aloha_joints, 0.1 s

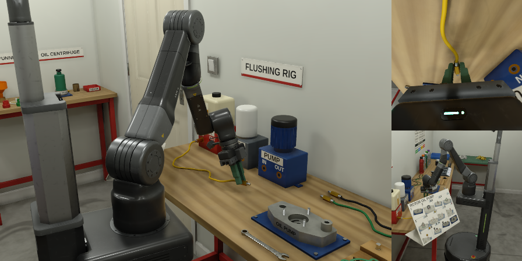R joints -38 48 105 -35 36 129, 480 162 43, 17 -30 -94, 87 49 0, 15. Torso joints 514. Base. Camera -200 -978 651, 39 87 -30, 91 -42 -3
[-0.656, 0.837, 1.826, -0.615, 0.621, 2.244, 0.14, 0.514, 0.000, 0.000, 0.000]

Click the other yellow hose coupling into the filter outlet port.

[-0.692, 0.780, 1.799, -0.586, 0.660, 2.085, 0.00, 0.514, 0.000, 0.000, 0.000]
